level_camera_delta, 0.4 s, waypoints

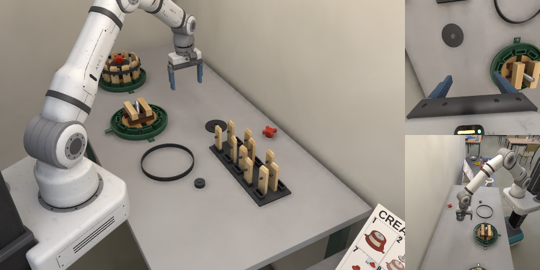R -77 743 1319, 0 100 0, -89 0 -45, 97. Base. Camera 896, -1 60 80, 100 2 0

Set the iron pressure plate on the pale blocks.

R598606437500497500500 B500500500
